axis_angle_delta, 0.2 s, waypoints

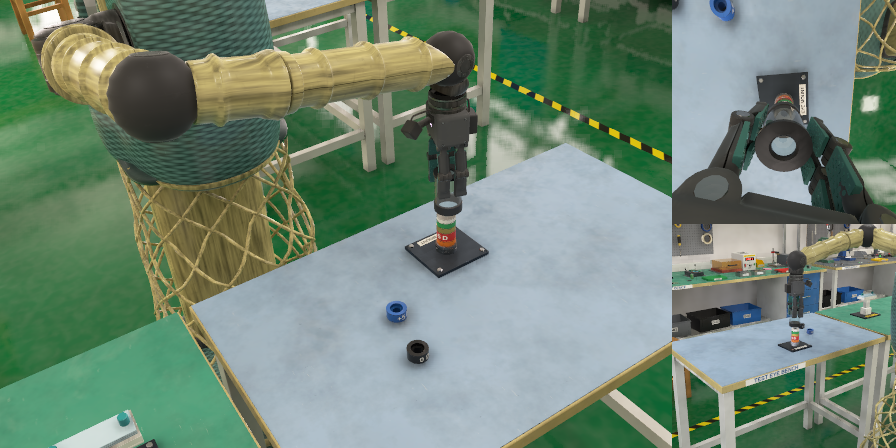R 546 286 166, 0 0 -100, -95 32 0, 48. Base. Camera 1416 -327 852, -74 33 -59, 46 88 -9

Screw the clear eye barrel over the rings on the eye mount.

position: -0.1 -0.4 -2.5; rotation: -0.39 -0.82 0.42 0.1; gripper: 4.2
base: 0.1 0.0 0.0
